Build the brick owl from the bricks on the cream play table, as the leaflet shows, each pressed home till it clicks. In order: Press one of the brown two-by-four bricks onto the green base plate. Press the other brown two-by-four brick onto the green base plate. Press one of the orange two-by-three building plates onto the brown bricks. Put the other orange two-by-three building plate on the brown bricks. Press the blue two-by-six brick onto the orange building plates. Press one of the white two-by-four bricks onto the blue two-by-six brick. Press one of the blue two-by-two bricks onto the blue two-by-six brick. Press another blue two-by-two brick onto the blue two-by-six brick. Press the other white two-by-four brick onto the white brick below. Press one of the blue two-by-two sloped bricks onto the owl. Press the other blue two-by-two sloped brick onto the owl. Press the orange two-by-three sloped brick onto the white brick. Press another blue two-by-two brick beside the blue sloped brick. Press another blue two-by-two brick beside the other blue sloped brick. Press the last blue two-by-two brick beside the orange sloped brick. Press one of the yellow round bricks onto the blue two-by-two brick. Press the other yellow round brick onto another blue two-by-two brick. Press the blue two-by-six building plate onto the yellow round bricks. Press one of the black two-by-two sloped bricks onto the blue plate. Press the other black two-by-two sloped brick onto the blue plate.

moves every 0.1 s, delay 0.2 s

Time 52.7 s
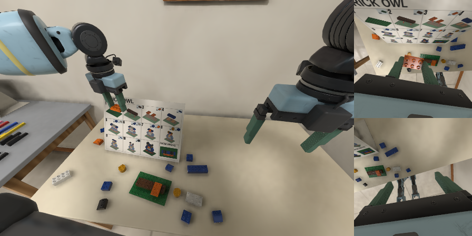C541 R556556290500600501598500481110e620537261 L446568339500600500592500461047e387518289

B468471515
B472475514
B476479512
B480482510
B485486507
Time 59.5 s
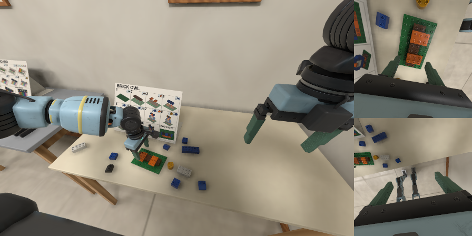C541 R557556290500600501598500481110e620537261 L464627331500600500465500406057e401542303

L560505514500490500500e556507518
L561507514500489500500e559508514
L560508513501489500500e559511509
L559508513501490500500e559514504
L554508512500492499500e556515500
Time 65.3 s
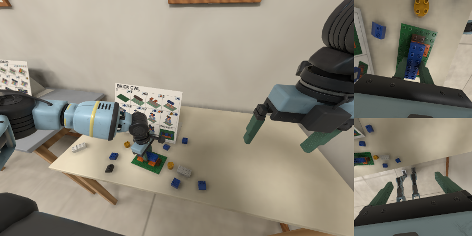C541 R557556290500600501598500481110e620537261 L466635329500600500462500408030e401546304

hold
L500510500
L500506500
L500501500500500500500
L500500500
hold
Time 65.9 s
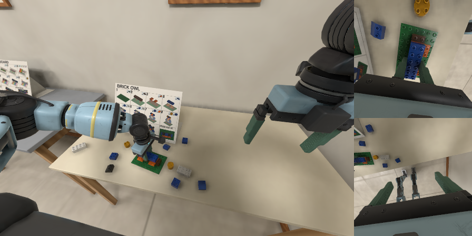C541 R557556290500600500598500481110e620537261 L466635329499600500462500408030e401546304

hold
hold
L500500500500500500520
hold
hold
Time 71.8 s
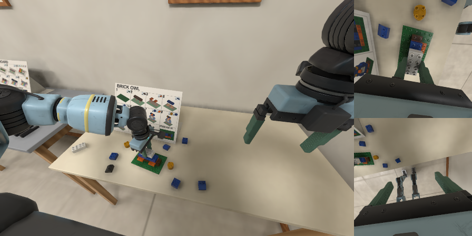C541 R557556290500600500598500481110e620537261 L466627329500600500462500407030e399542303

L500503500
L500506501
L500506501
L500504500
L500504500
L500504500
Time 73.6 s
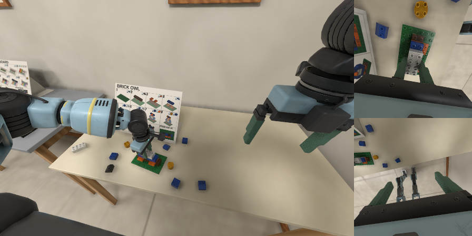C541 R557556290500600500598500481110e620537261 L466631329500600500462500407030e400544303

hold
hold
L500500500500500500520
hold
hold
hold
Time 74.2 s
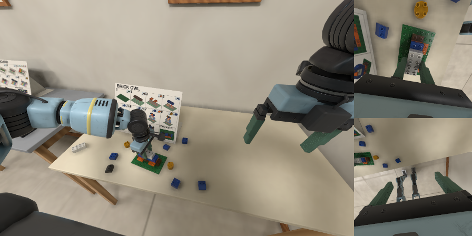C541 R557556290500600500598500481110e620537261 L466631329500600500462500407051e400544303

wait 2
L500498500
L500490500
L501480499
L504472497e499482498
L508470492e502481499
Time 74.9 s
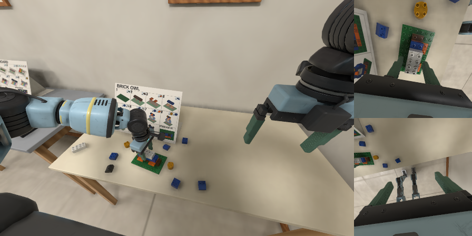C541 R557556290500600500598500481110e620537261 L466628329500600500462500407050e399542302

L520480483499501500500
L531494474499502500500
L538504469500502500500
L541509466500502500500
L540516467500503500500e539507514
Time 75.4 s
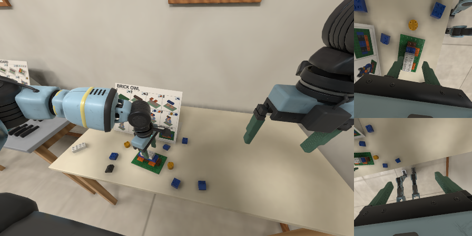C541 R557556290500600500598500481110e620537261 L476618320500600500461500408050e406537305

L537523469e540509512
L532527473500502500500
L527527478
L518523484
L512513491
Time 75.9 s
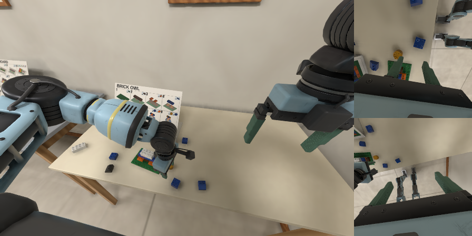C541 R556556290500600500598500481110e620537261 L495629304500600500457500410050e426544311

L505505496
L501502498
L500500500
hold
L500500500500501500500
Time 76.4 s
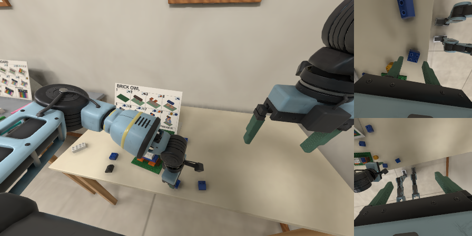C541 R557556290500600500598500481110e620537261 L500634300500600500457500410050e430547311

hold
L499503500
L499510501500501500500
L499516501500502500500
L500519500500502500500
L500517500500502500500
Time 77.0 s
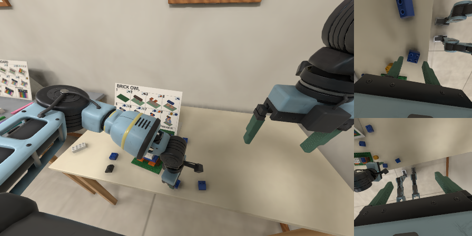C541 R557556290500600500598500481110e620537261 L499637300500600500455500411050e430549311

L500512500
L500506500
hold
L500500500
L500500500500500500471
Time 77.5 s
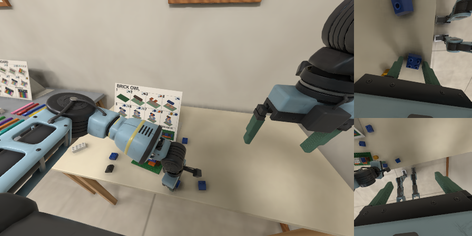C541 R557556290500600500598500481110e620537261 L499643300500600500453500412050e431553311

hold
hold
hold
hold
hold
hold
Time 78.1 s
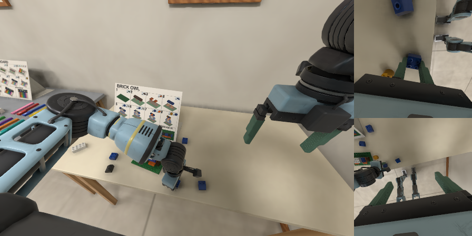C541 R557556290500600500598500481110e620537261 L499643300500600500453500412030e431553311

hold
L500498500e501495501
L500491500
L499481501
L494470506500499500500
L487463513500498500500
L480462521500497500500
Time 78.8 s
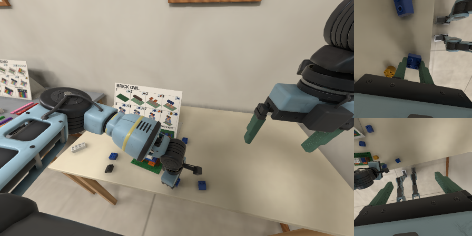C541 R556555289500600500598500481110e620536261 L497633302500600500454500411030e429547311

L475466527499496500500e467476492
L471472531499496500500
L470479533500496500500
L471494530500496500500
L474504527
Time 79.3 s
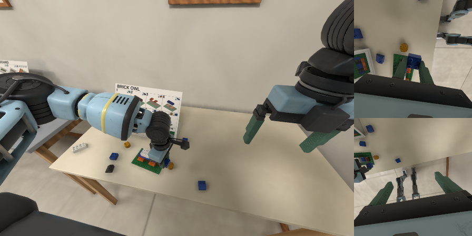C541 R557557290500600500598501481110e620537261 L485619316500600500460500408030e412538308

L482510518
L491510510
L497507504
hold
L500500500500499500500
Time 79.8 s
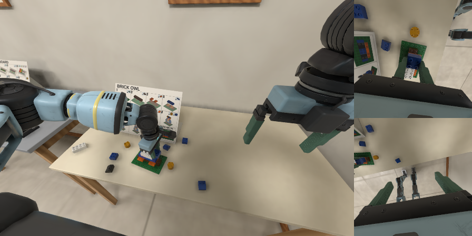C541 R557556290500600500598500481110e620537261 L477623325500600500462500408030e407540306

hold
hold
L499508501
L498516501501500501500e503505502
L498516501e503505502
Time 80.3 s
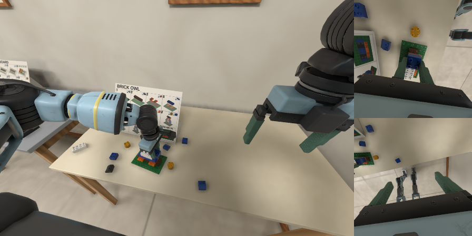C541 R557556290500600500598500481110e620537261 L477625325500600500462500407030e407541306

L499511501e501504501
L499506501e500502500
L500505499
L500506500
L500507500
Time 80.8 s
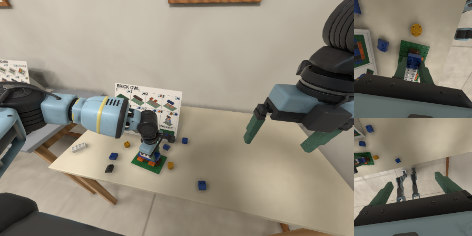C541 R556556290500600501598500481110e620537261 L476629325499600501462500407030e408543306

L500506500
L500506500
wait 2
L500503500
L500500500
hold
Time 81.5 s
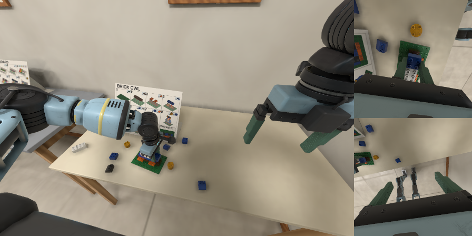C541 R557556290500600500598500481110e620537261 L476631325499600501462500407030e408544307

hold
hold
L500500500500500500520
hold
hold
hold
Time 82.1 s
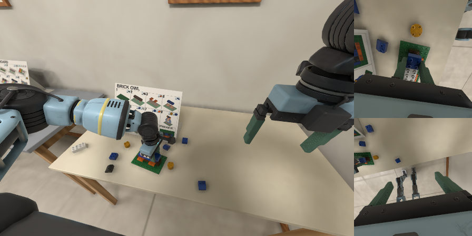C541 R557556290500600500598500481110e620537261 L476630325499600501462500407046e408543306

hold
hold
L500494500
L500484500
L498475501
L493470501
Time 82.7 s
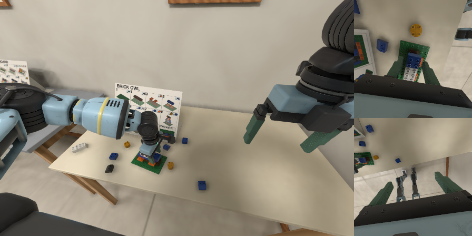C541 R557556290500600500598500481110e620537261 L476626325499600501462500407050e407542306

L481475502499498500500e481484490
L465487504499495500500
L453498507500492500500
L447503508500491500500
L446504508500491500500e462503474
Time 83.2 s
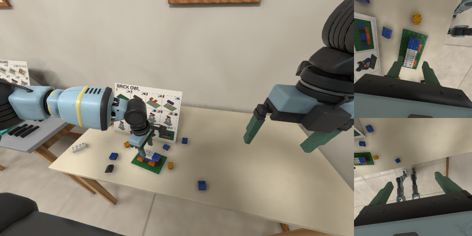C541 R557556290500600500598501481110e620537261 L462618327500600500469500405050e394537299

L445507508500491500500e465504473
L447513507500491500500e469508474
L450521507500491500500e476511478
L455525507500492500500
L460526507500494500500
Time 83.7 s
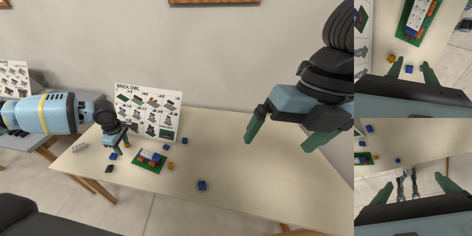C541 R557556290500600500598500481110e620537261 L434624331500600500485500401050e377541286

L467525504500496501500
L478516503
L489508502500499500500
L496503501
hold
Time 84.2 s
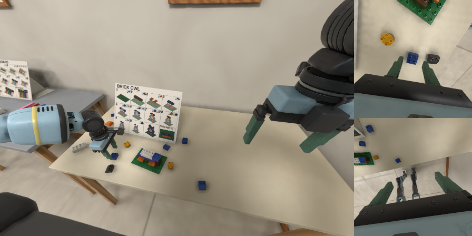C541 R557556290500600500598500481110e620537261 L419634334500600500492500400050e373546281

hold
hold
L500507500500501500500
L500514500500502500500
L500518500500502500500
L500518501500502500500
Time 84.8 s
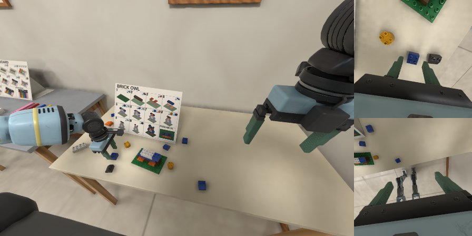C541 R557556290500600500598500481110e620537261 L419637334500600500491500400050e373547282

L500514500
L500508500
L500504500
hold
L500500500
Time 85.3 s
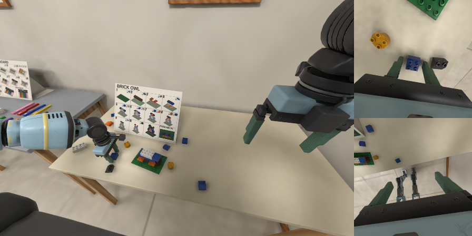C541 R557556290500600500598500481110e620537261 L419644334500600500489500401050e374550284

L500499500501500500471
hold
L500500500500500500500
hold
hold
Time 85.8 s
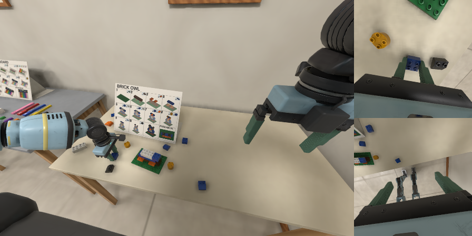C541 R557556290500600500598500481110e620537261 L419643334500600500489500401031e374550283

hold
L500499500
L500491500e498494498
L502480500e496490496
L510469500500503500500e499488499
L521463499500506500500
L533463500500508500500
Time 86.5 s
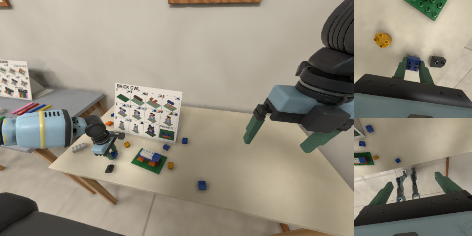C541 R557556290500600500598500481110e620537261 L420637333500600500488500401031e373546282

L541468500499510501500
L546473501499511501500
L547478501500511500500e526486523
L544491500500510499500
L539503500500508499500
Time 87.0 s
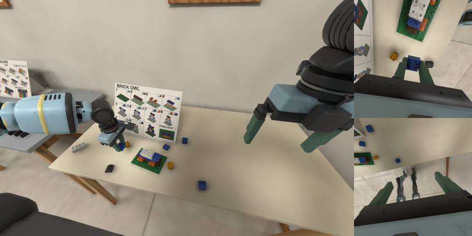C541 R556556290500600500598500481110e620537261 L440620334499600500471500404031e382539291

L527511500
L515510500500501500500
L506507500
L501502500
hold
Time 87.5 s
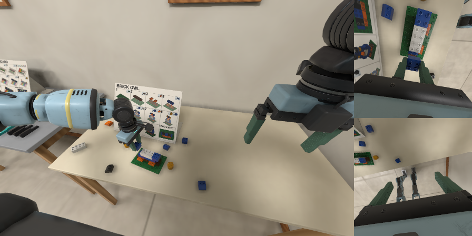C541 R556556289500600500598500481110e620537261 L455622333500600500463500407031e391540298

hold
L500509500
L501516500
L501517500
L501511500501501500500
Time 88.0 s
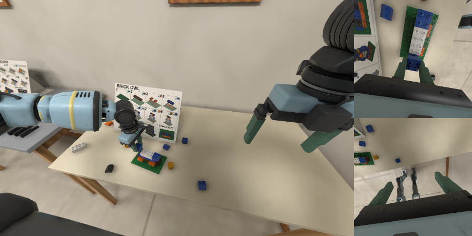C541 R556556289500600500598500481110e620537261 L455626333500600500463500407031e392541298

L501507499
L501505500500500500500
L500505500e503500502
L500506500e503500502
L500507500
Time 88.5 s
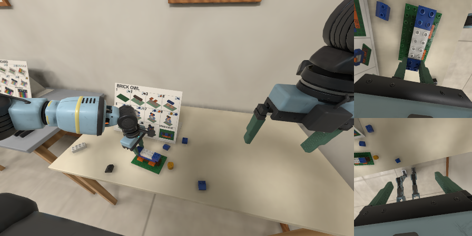C541 R556556289500600500598500481110e620537261 L455629333500600500462500407031e393543299

L500506500
L499506500
hold
L499503500
L500501500
L500500500
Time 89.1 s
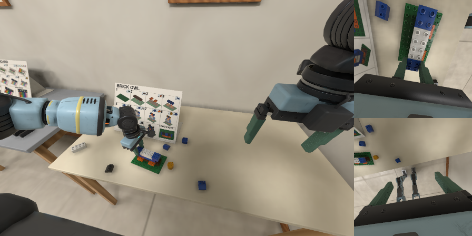C541 R556555289500600500598500481110e620537261 L455630333500600500462500407031e393543299

hold
hold
L499500500500500500520
hold
L500500500
hold
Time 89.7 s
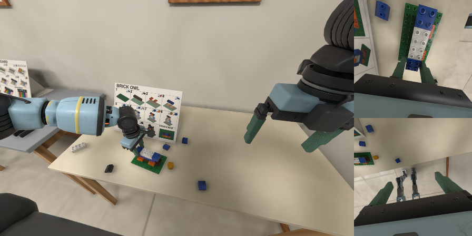C541 R556555289500600500598500481110e620536261 L455630333500600500462500407050e393543299

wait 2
L500495500
L500486500
L498477500
L495470500500499500500
L485474502500496500500e488487490
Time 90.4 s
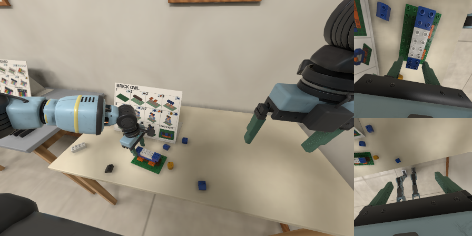C541 R556555289500600500598500481110e620536261 L455626333500600500462500407051e392541298

L470489505500493500500
L455502507499487500500
L443509508499481500500
L437511509500477500500e471506473
L437512509500476500500
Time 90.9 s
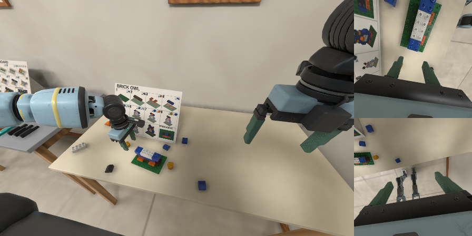C541 R556556290500600500598501481110e620537261 L440619336500600500477500403051e380540289

L437512510500475500500
L436514510500475500500
L436512510500476500500
L436512509500476500500e490505487
L437512510500476501500e494504491
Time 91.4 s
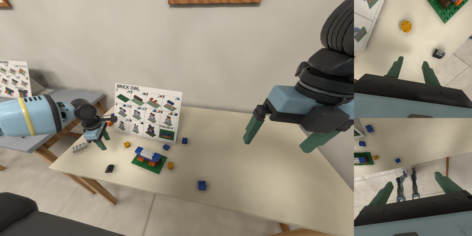C541 R557556290500600500598501481110e620537261 L406626342500600500522500402051e369545277

L438512510500477501500e497506495
L443511509500481500500e500507500
L451509507501487500500e501505502
L463507506501493501500
L476504504
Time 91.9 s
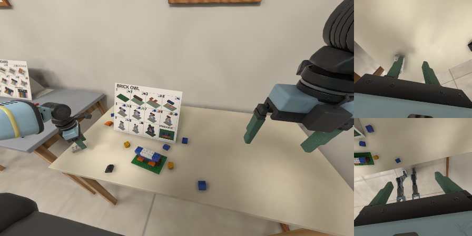C541 R557556290500600501598500481110e620537261 L374632346501600500558499419051e368548275

L488502502
hold
hold
L500500500500500500500
hold
